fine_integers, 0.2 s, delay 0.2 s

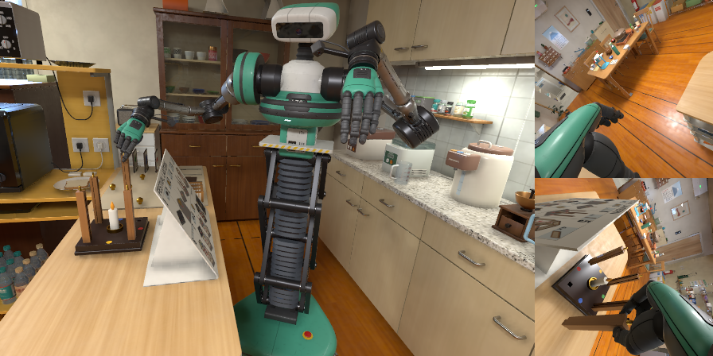R 300 -561 1074, 19 -38 -90, 91 41 2, 6, tips 15 31 124, 16 60 126, 7 45 62, -10 43 56, -22 42 51. L 535 167 1268, 0 0 -100, -100 0 0, 96, tips 15 12 123, 21 -106 124, 4 -106 125, -13 -107 122, -28 -104 102. Base. Camera 1182 142 1367, -93 -20 -32, -23 97 6
29974,-56150,107410,14940,22999,-3098,635,1488,3105,12417,1555,5998,12566,692,4482,6243,-979,4290,5633,-2191,4204,5099,53477,16696,126813,22205,-22210,-19,9600,1505,1198,12309,2112,-10564,12424,400,-10618,12530,-1256,-10691,12154,-2816,-10435,10223,0,0,0

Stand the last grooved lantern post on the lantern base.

35693,-48653,107625,14665,23066,-2831,0,1711,4809,11933,1845,4309,11972,690,4482,6231,-988,4307,5619,-2160,4210,5099,53498,16721,126789,22200,-22205,-13,9600,1503,1197,12309,2112,-10564,12424,400,-10618,12530,-1256,-10691,12154,-2816,-10435,10223,-5,10,0
